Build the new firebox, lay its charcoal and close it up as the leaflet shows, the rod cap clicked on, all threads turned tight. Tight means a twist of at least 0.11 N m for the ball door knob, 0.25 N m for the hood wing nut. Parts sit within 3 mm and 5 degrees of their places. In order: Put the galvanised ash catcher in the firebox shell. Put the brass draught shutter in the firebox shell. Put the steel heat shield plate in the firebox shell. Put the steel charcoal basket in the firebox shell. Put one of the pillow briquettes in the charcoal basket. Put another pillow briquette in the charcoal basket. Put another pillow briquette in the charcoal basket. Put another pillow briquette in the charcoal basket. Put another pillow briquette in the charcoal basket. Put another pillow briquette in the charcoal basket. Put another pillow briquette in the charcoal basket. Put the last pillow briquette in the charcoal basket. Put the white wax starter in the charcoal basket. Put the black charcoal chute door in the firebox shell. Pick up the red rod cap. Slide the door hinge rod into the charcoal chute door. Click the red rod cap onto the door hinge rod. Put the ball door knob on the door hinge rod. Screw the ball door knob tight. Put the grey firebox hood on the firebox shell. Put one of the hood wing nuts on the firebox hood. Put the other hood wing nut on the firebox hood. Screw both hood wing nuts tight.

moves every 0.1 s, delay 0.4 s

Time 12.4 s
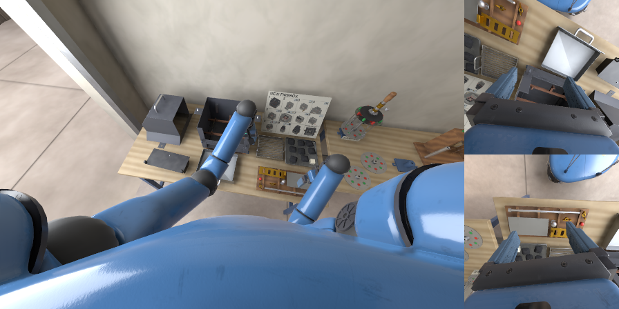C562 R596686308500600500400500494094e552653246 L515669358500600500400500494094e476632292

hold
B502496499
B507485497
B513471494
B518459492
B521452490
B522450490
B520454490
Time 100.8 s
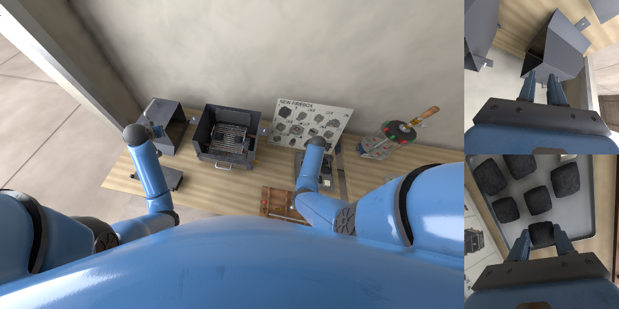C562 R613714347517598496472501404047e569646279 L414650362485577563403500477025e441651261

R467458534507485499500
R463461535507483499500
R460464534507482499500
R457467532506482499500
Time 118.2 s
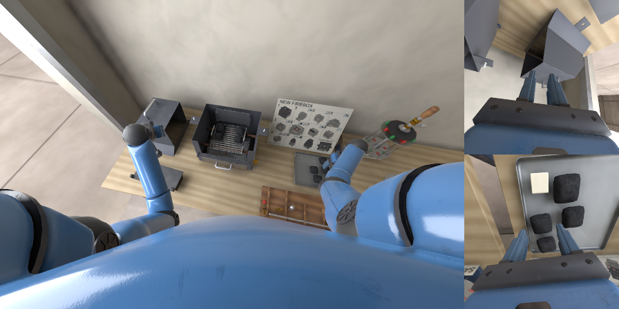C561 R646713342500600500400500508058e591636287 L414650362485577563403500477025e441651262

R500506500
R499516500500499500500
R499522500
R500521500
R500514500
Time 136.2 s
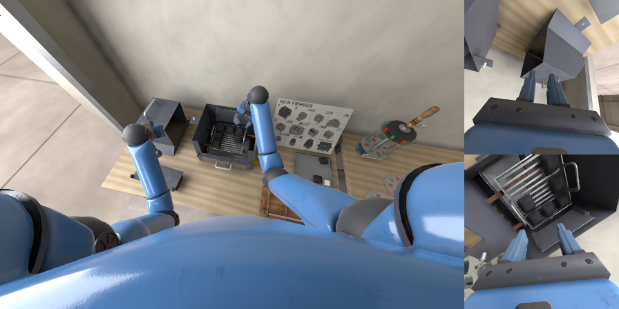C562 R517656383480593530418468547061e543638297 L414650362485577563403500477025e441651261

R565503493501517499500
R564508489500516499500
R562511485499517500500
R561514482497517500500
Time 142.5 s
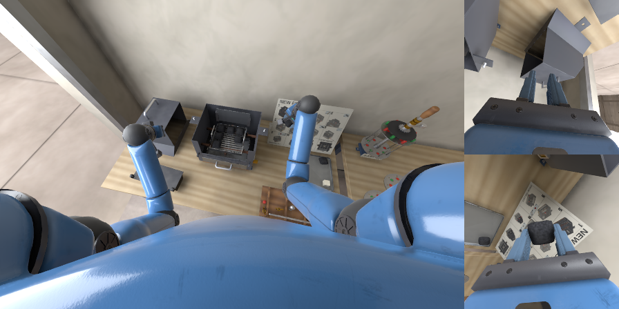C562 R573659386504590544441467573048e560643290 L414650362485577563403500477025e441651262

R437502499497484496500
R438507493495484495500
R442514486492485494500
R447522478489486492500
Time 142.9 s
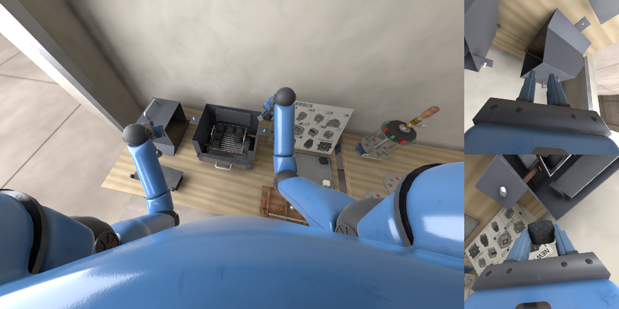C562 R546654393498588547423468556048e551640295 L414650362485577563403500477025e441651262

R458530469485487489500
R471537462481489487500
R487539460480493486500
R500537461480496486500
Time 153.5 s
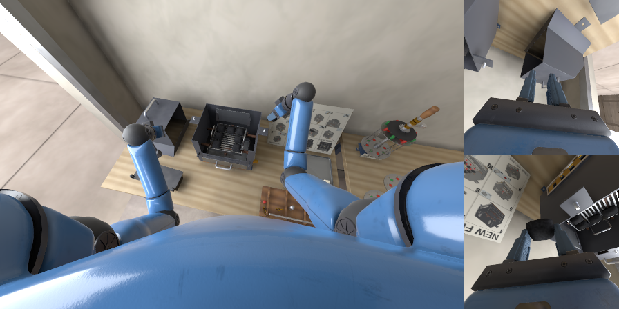C562 R550652388475590535426505433049e560638298 L414650362485577563403500477025e441651262

R442519481493482501500
R447526478492482501500
R453533477491483501500
R463541479491486501500
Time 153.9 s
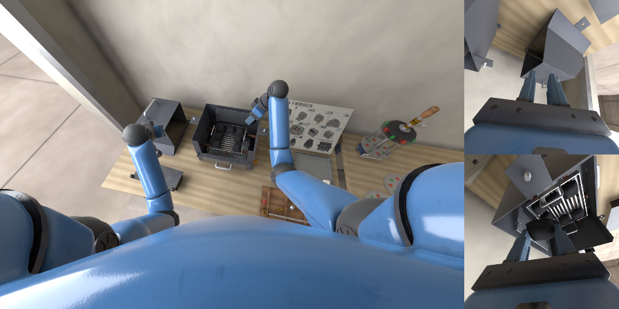C561 R521654383466592520446498416049e550637300 L414650362485577563403500477025e441651262

R473545482493489501500
R484540488496493501500
R493530493498497500500
R498515497499499500500
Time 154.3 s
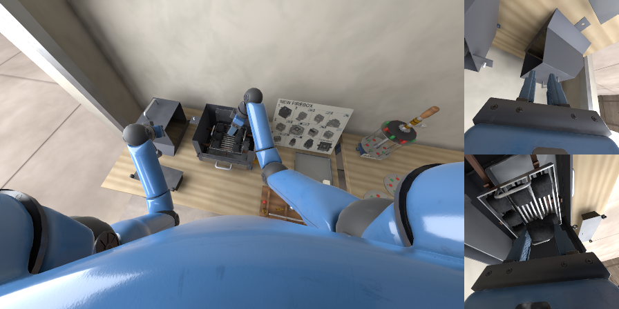C561 R499668374463593498470486405049e541635301 L414650362485577563403500477025e441651262

hold
hold
hold
R500500500
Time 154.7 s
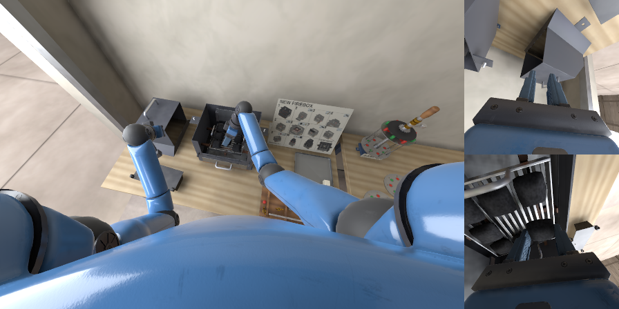C562 R492683369463592488479480404049e538636300 L414650362485577563403500477025e441651261

R500505499
R500514499500500501500
R500519499
R500517499
R500511500500500500510
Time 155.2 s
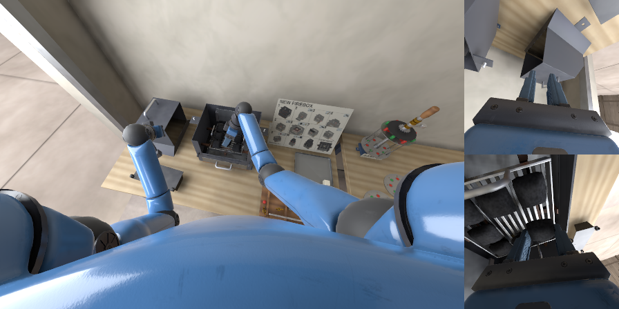C562 R492684369463592488480480404049e538636300 L414650362485577563403500477025e441651262

R500504500500500500506
R500500500
hold
hold
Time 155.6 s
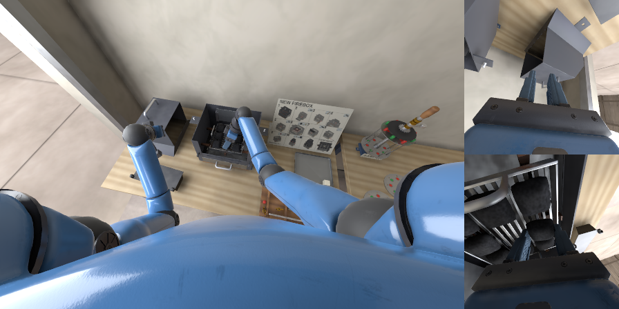C562 R492691368462592488480479404049e539636299 L414650362485577563403500477025e441651262

hold
hold
hold
R504488501
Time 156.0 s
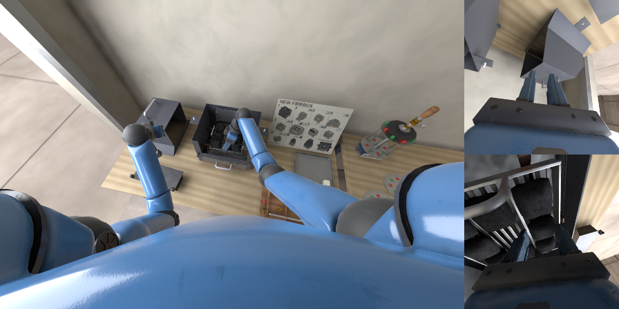C562 R492692369462592488480479404055e539636299 L414650362485577563403500477025e441651262

R508474502500500500488
R511462504501502500500
R515454506502504500500
R524452510504507500500
R534453513506511501500
R546461515507516500500
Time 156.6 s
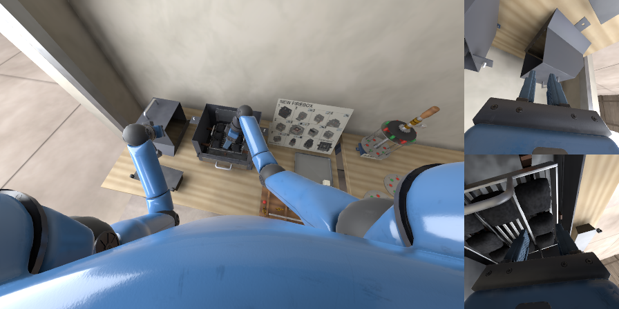C562 R494686369462592488480479404055e539636299 L414650362485577563403500477025e441651261

R555471516507519500500
R560479514507520499500
R562485511506520499500
R564492507505520498500
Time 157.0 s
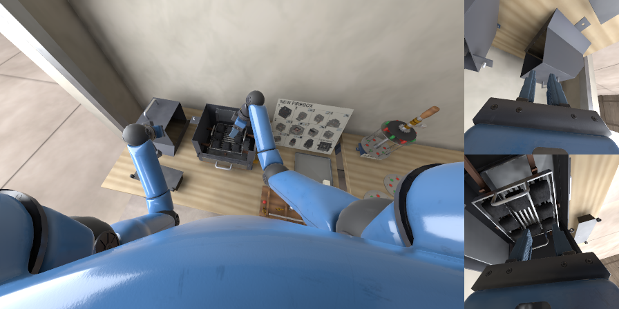C562 R505666373460592499469485406043e544636300 L414650362485577563403500477025e441651262

R565497503504520497500
R565501499503519497500
R566504495501519497500
R565507491500519497500
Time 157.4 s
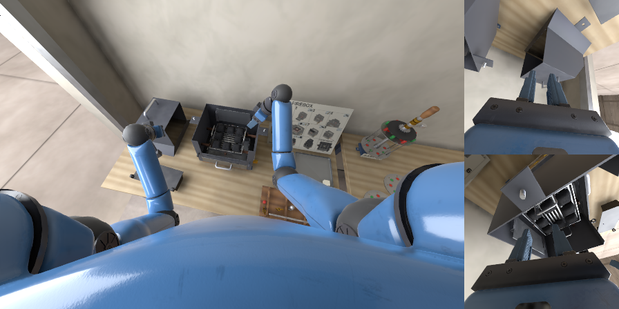C562 R530655379464591520442495418043e553639297 L414650362485577563403500477025e441651262

R563510487499518497500
R562512484498517497500
R561515480497517497500
R559518476496517497500
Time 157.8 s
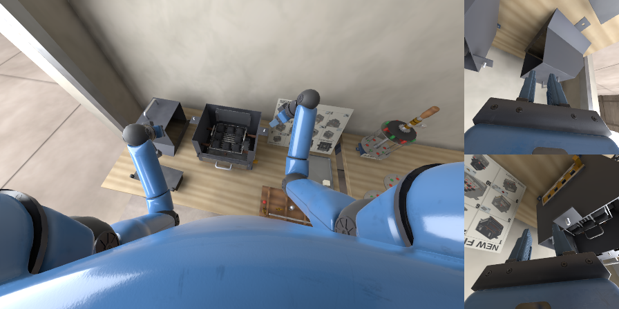C562 R560655379476591533421501439043e562642292 L414650362485577563403500477025e441651262

R556520473495516498500
R553522470494516498500
R551525467493515498500
R548528464492515499500
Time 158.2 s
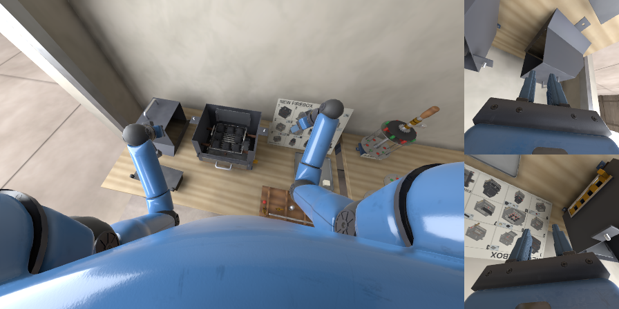C562 R587661372489593535407503463043e569644286 L414650362485577563403500477025e441651262

R544529462492514499500
R540531460491513500500
R536534459491512501500
R532538458491511501500
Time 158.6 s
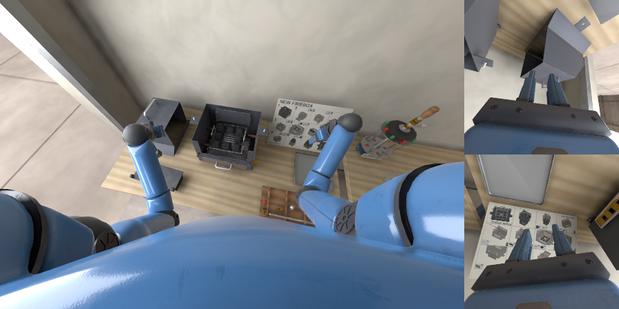C562 R612671359499596528401503486043e573645279 L414650362485577563403500477025e441651262

R528542459491510501500
R522545464491509502500
R516546470493507502500
R509539480495504501500
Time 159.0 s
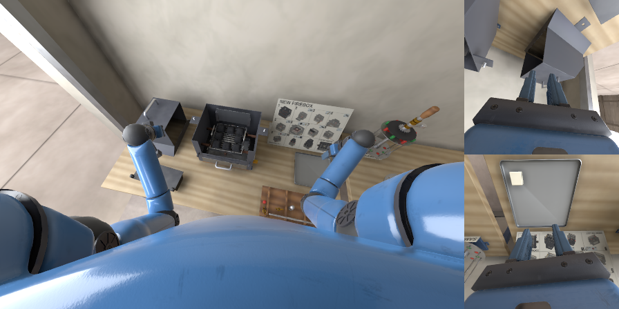C561 R630685341502599515400501506043e577646274 L414650362485577563403500477025e441651262

R504529488497502500500
R502515494499501500500
hold
hold
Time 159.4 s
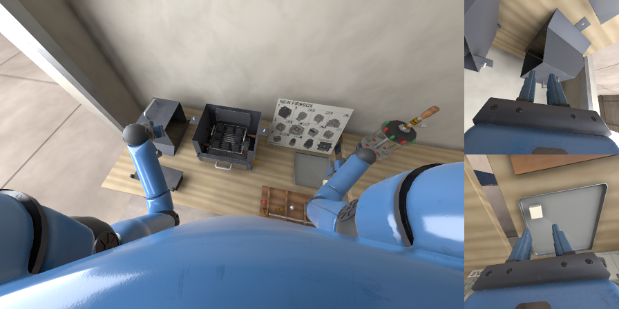C561 R640705325500600503402500519043e579646271 L414650362485577563403500477025e441651262

hold
hold
hold
R500511500
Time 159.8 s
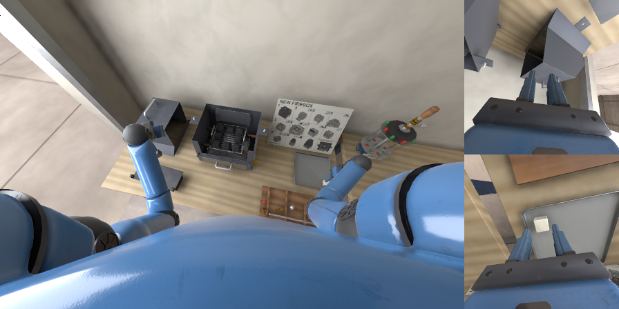C562 R641713321500600500402500521043e580646270 L414650362485577563403500477025e441651262

R500522500
R500523501
R500518501
R500510500500500499500
hold
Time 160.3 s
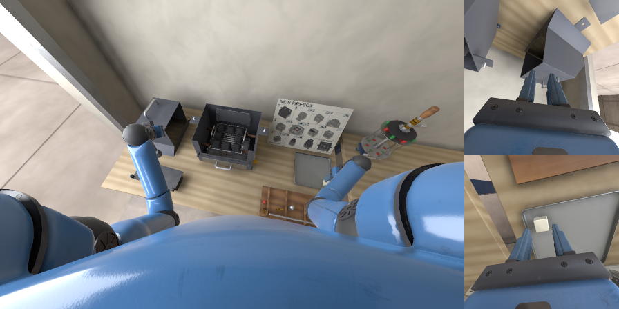C561 R641715321500600500402500521043e580646271 L414650362485577563403500477025e441651262

hold
R500499500500500500485
hold
hold
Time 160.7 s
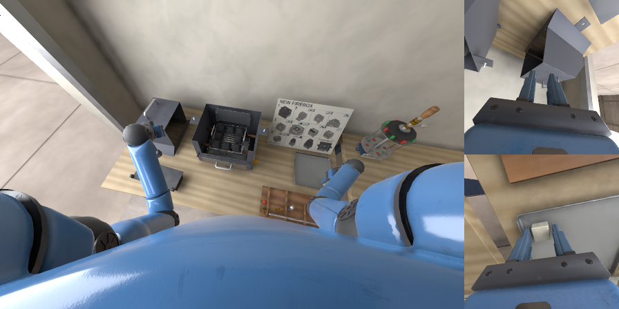C562 R641723322500600500402500521043e581645272 L414650362485577563403500477025e441651261

hold
hold
hold
hold
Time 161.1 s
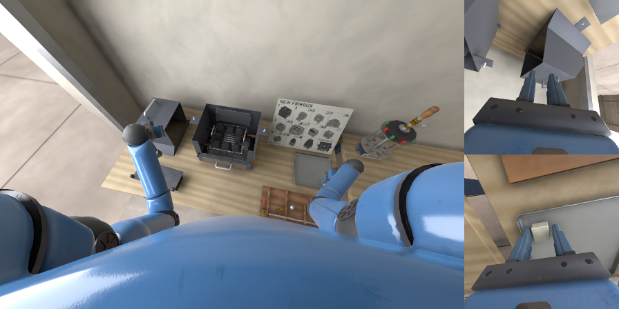C561 R641723322500600500402500521042e581646272 L414650362485577563403500477025e441651262

R500500500500500500495
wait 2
R500486500
R500471502500499500500
R497460511502497499500
R493453521504496497500
R489453531506494496500
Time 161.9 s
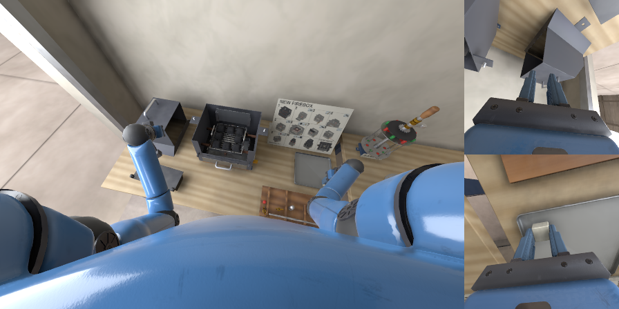C561 R641723322500600500402500521031e581645272 L414650362485577563403500477025e441651262

R484456539507491496500
R479459544507489496500
R475463544508489496500
R471465543508489497500
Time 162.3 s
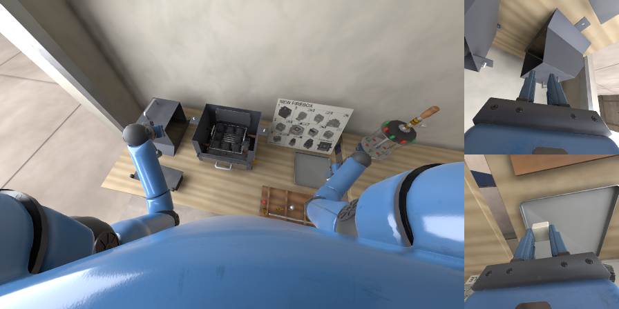C561 R640706327503600503402502518031e579646271 L414650362485577563403500477025e441651262

R467467542507488497500
R464469541507487497500
R460471539507486498500
R457473536506486499500
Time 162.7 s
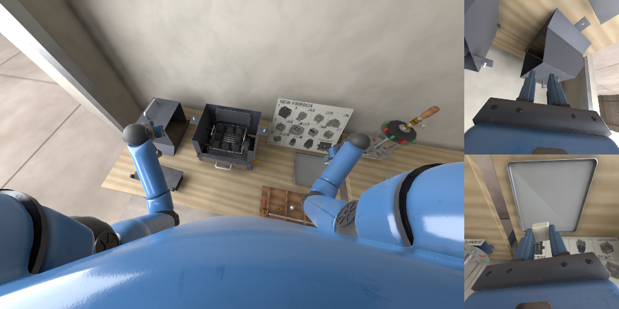C562 R631688345508598515400508503031e576646276 L414650362485577563403500477025e441651261

R455475534505486499500
R452477532504486499500
R449478529503486499500
R447480526503485499500
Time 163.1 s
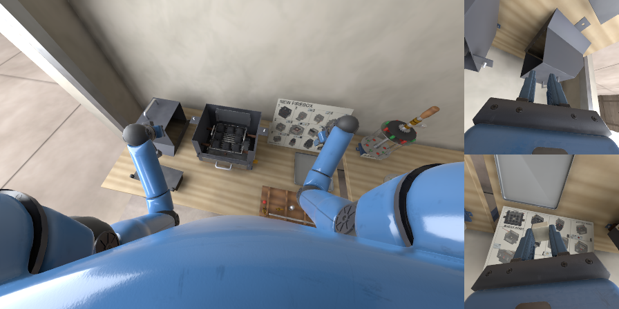C561 R615674363508596527402513485031e573644282 L414650362485577563403500477025e441651262

R445483523502485499500
R443485520501485499500
R442487517500484499500
R441489513499484499500
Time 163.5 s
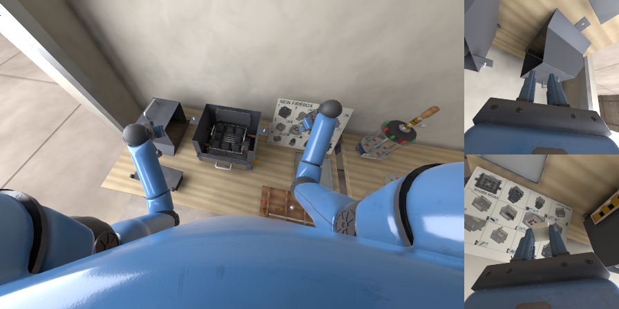C562 R594663378504594534408517465031e568642289 L414650362485577563403500477025e441651262

R440492510498484499500
R438495507496483499500
R438497503495483498500
R439501499495483497500
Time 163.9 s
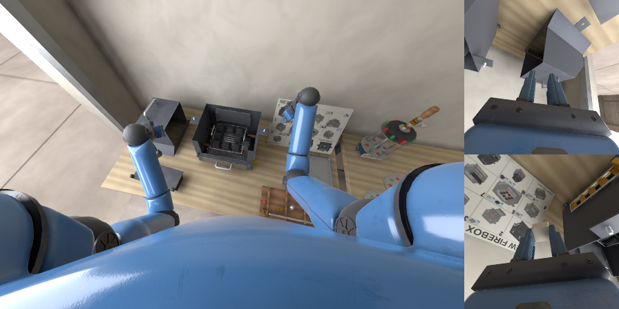C562 R568657387497593536419519444031e560639296 L414650362485577563403500477025e441651262

R439505496494483497500
R441511493492483496500
R443517491491484495500
R448525489491485494500
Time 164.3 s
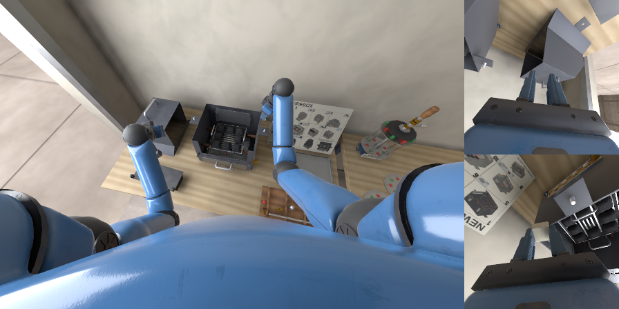C562 R541654390492595529437517425031e551635302 L414650362485577563403500477025e441651262

R455533487491485494500
R467541489492489495500
R478543492494493496500
R488537495496495498500
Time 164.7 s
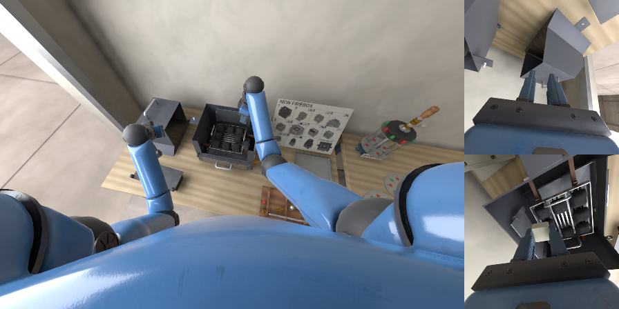C561 R514659388492599515459511409031e538630307 L414650362485577563403500477025e441651262

R494528497498497499500
R497515498
R499504499
hold
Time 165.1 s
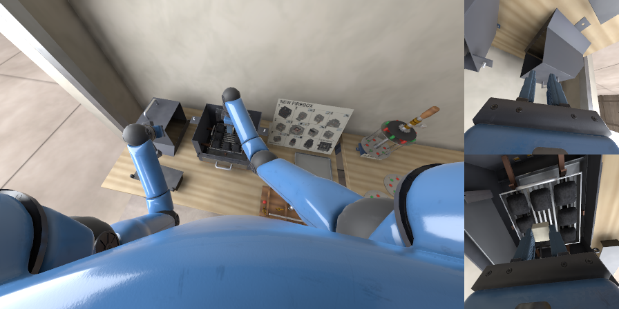C562 R499677383500600502476502403031e530626308 L414650362485577563403500477025e441651262

hold
R500510500
R500520500500501501500
R500519500
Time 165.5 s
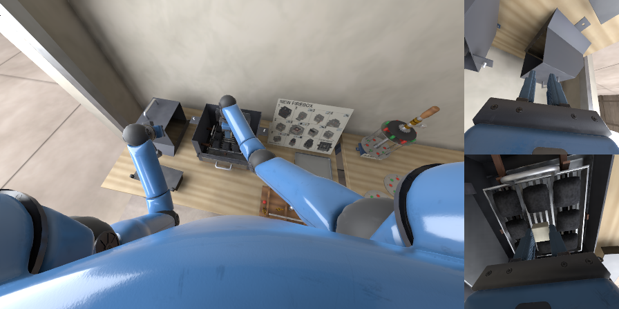C562 R497685382500600500479500402031e528625309 L414650362485577563403500477025e441651261

R500514499500501500510
R500508499500500500506
hold
hold
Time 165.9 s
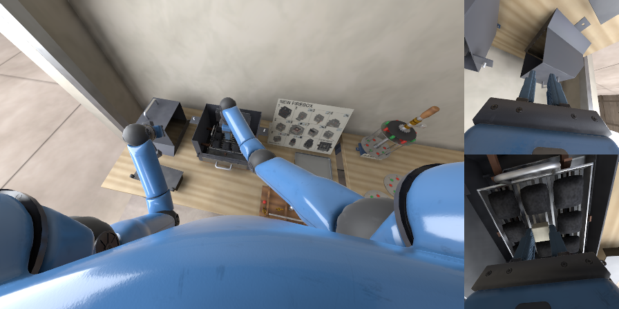C561 R497689382500600500478500402031e528625309 L414650362485577563403500477025e441651262

hold
R500500500
hold
hold
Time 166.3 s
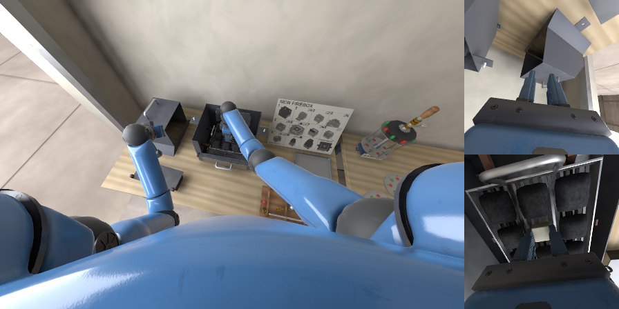C562 R497693382500600500478500402031e528625309 L414650362485577563403500477025e441651262

R500486500
R501471500501501500500
R507464500502503500500
R516463500503505501500
